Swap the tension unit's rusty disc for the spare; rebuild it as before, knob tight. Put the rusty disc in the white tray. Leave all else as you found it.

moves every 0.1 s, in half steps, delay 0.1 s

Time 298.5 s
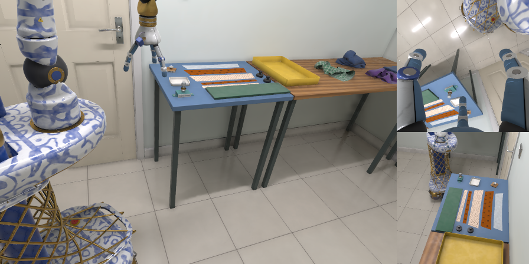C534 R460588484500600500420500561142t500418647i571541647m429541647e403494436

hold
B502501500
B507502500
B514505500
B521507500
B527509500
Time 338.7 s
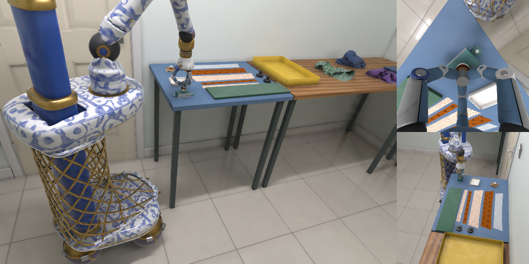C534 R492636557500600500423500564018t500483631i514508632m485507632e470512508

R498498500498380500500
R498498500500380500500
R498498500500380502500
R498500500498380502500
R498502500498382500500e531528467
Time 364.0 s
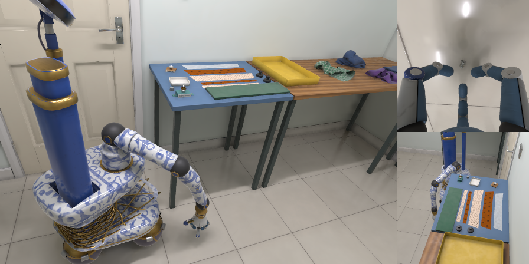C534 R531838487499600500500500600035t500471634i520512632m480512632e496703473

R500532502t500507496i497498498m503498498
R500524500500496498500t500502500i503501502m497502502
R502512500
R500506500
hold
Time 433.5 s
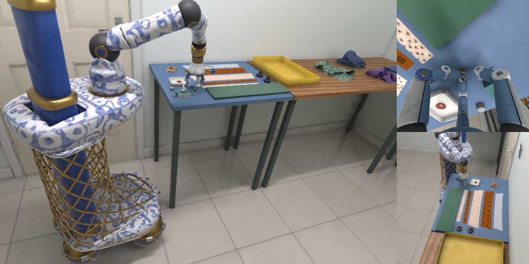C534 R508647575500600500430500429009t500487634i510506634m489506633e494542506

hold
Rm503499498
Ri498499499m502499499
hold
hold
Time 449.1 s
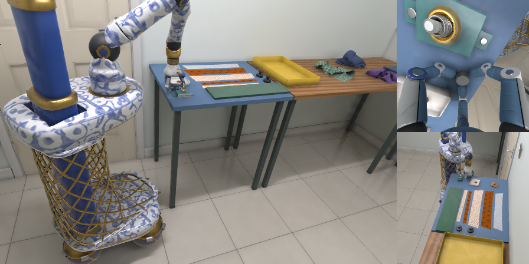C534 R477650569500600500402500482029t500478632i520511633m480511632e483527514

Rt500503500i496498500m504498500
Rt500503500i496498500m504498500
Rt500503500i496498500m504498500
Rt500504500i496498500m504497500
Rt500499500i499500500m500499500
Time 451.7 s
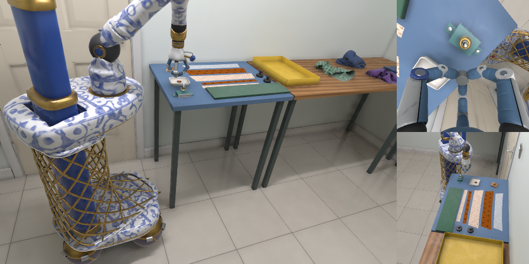C534 R485627563500600500418500443019t500482632i514509632m485508632e480520493

R537510470500444500500
R526514477500456500500
R519516486500470500500i490492492
R509516491498484500500
R504512496
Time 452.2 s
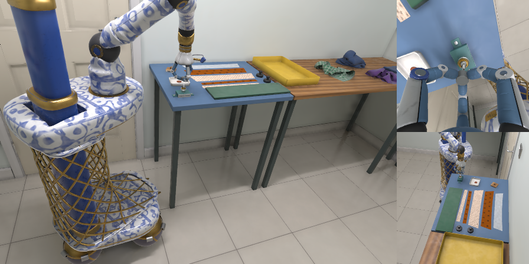C534 R492630557500600501447500415019t500482632i514508632m485508632e484526487

R500508500500498500500
hold
hold
hold
R500502500
R500506500
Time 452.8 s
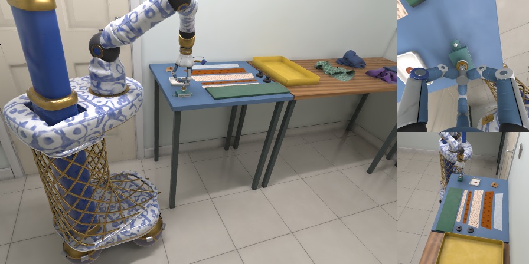C534 R492631557500600500448500414019t500482632i514508632m485508632e485526487

R500508500t500508495m513495491
R500508500
R500506500
R500506500
R500506500
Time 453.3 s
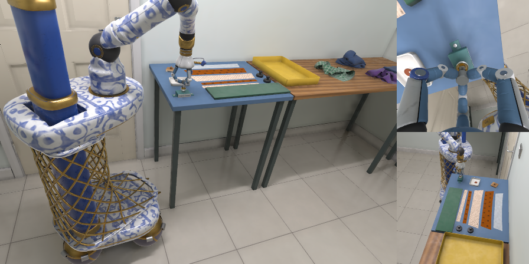C534 R492633557500600500448500414019t500482632i514508632m485508632e486527488

R500508500
R500510500
R500508500
R500500500
hold
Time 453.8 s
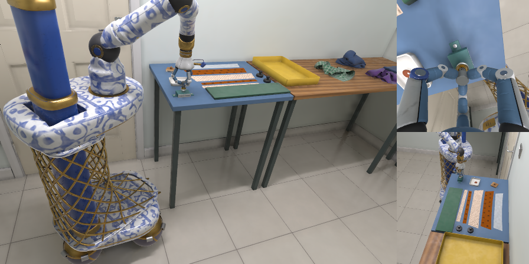C534 R492635557500600500448500414019t500482632i514508632m485508632e486528488

hold
hold
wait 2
R500500500500526500500
R500500500500556500500t500509494i487490489m515493489
R500500500500588498500t500510494
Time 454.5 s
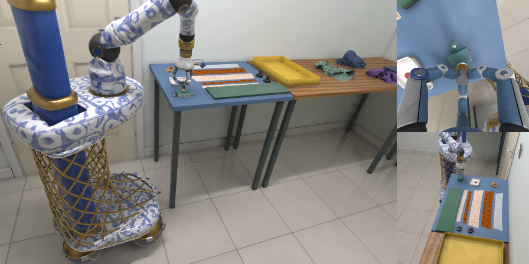C534 R492635557500600500433500426019t500482632i515508632m485508632e485526490

R500500500500608498500
R500500502500620500500m516493489
R500500500502622500500e475474527
R500500500502620500500
R502498500500620500500
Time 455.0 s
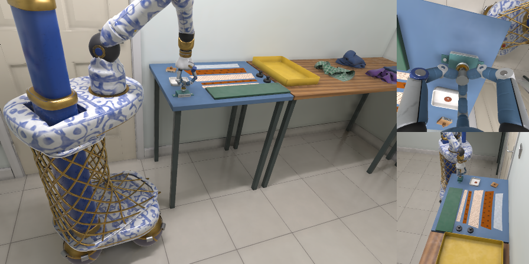C534 R492635557500600501402500519019t500482632i514508632m485508632e478518497

R502498502500620500500
R502498502500620498500
R502498500500622498500
R502498500500620500500
R502498500500620500500e479486526
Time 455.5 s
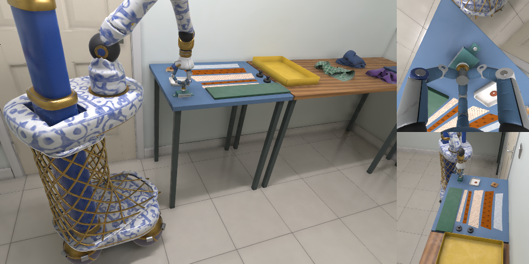C534 R492635557500600500472500596019t500482632i515508632m486509632e470512507

R502498500500620500500
R502498500502622500500
R502498500502620498500
R502498500500620498500
R502498500500620500500
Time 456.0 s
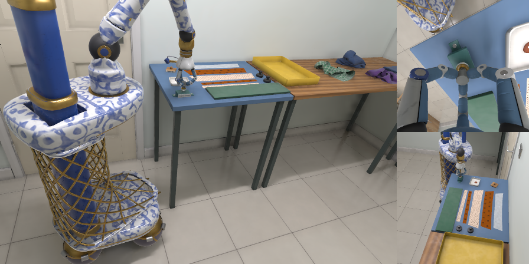C534 R493635557500600500571500570019t500482632i515508632m486508632e464509514

R502498500500620500500
R502498498500620500500
R502498498500620498500e482496520
R502498500502620498500
R502498500502620498500
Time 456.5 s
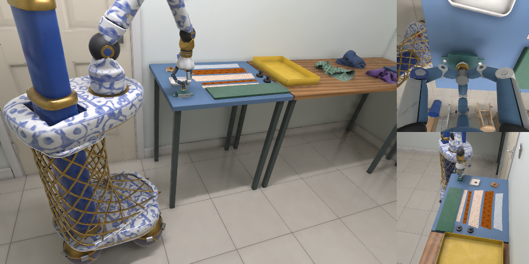C534 R493635557500600500595500470019t500481632i515508632m486508632e459508520

R500498500500620500500
R500498500500622500500
R500498500500620500500
R500498500500620498500
R500498500500620500500
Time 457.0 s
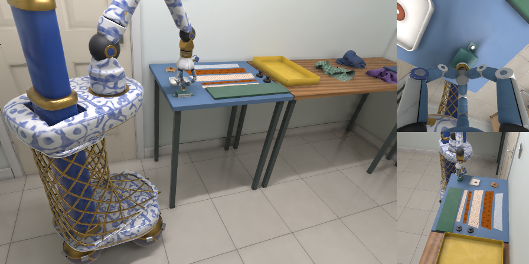C534 R493635556500600500517500401019t500481632i515508632m485508632e453508527

R500498500500620500500
R502498500500620500500e480502522
R500498500500622500500
R500498500500612500500e464508544
R502498500500572500500
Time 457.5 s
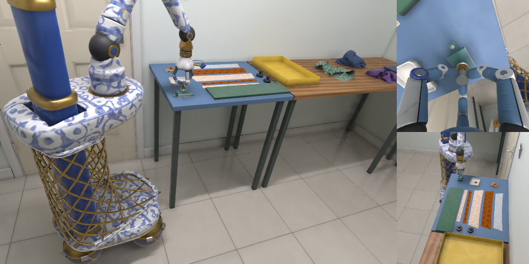C534 R492635557500600501422500438019t500482632i515508632m485508632e447509535

R502498500498528498500
Ri486490489m515492488
hold
R500500500500500500500
hold
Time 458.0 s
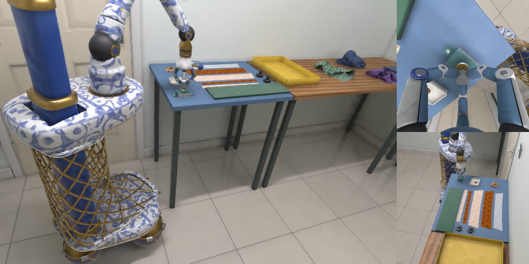C534 R492635557500600500414500449019t500482632i515508632m485508632e445509537

hold
hold
R500500500500500500500
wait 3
Ri487491489
R502498500500496500500t500505497i493495495m508496495
R502498500500492500500t500499500i499500500m501500500
R502498500500490500500i501500500m499500500e495502507
R502498500500488500500t500498500i502501500m498501500e493502509
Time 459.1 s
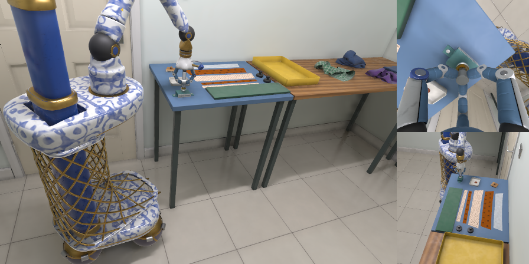C534 R492635557500600500416500446020t500481632i515509633m485508633e445509537

R500500502500470500500t500497500i502501500
R502500500500444500500t500496500i503501500m497502500
R502500500500416500500i505502500m496503500
R500500500500394500500i504502500
R500500500500382500500i502502500
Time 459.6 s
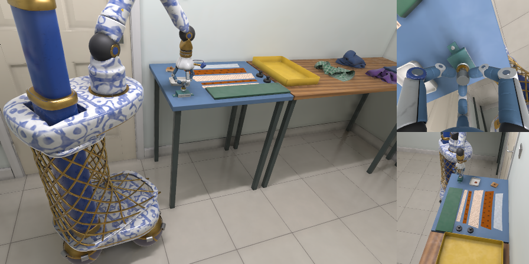C534 R493635557500600500450500413029t500477632i519511633m481511633e447509535

R500500498498378500500
R500498500498380500500
R500498500500380500500
R500500500500380502500
R500500500500382502500
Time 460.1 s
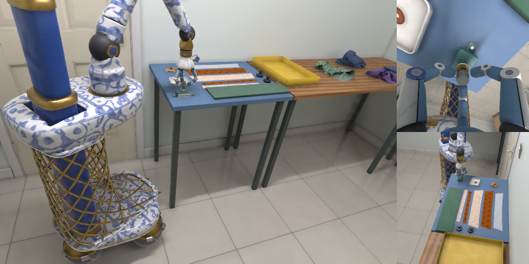C534 R493635557500600500554500416031t500476632i520512633m480512633e452508528

R500500500500382500500
R500500498500382500500e523500469
R500500500500380500500
R500500500500380500500
R500500500498380500500
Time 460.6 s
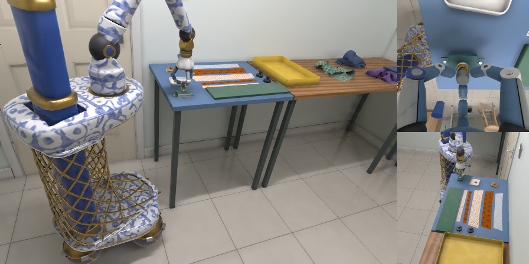C534 R493635557500600500600500508031t500476632i520512633m480512633e458508521

R500500500498382500500
R500500500498382502500
R500500500500380502500
R500500500500380500500e527506467
R500500500500380500500
